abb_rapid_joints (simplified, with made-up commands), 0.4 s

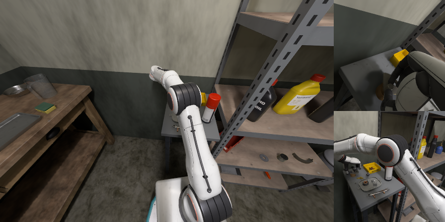R joints -11 41 68 -69 91 76, 762 -19 32, 2 -6 -100, 18 -98 7, 4, tips 24 48 154, 25 85 156, 9 62 105, -14 57 93, -30 55 84. Torso joints 477. Base. Camera 23 146 616, 70 -9 -70, -13 -99 0
MoveAbsJ [-10.8,40.8,67.8,-69.1,90.6,76.4], v10, fine, tool0;
g_MoveTo 4.1;
Set_thumb [24.4,47.8,154.2];
Set_index [25.3,84.6,155.9];
Set_middle [9.3,61.8,104.7];
Set_ring [-14.0,57.3,93.0];
Set_little [-30.3,55.5,84.2];
Set_torso [477.2];
Set_base [0.0,0.0,0.0];

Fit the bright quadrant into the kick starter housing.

MoveAbsJ [-10.7,40.5,67.4,-69.3,91.2,75.7], v20, fine, tool0;
g_MoveTo 0.0;
Set_thumb [24.5,52.0,152.8];
Set_index [25.5,81.4,154.2];
Set_middle [9.4,61.1,95.9];
Set_ring [-13.9,57.2,85.7];
Set_little [-28.9,56.7,77.1];
Set_base [0.0,0.1,0.0];
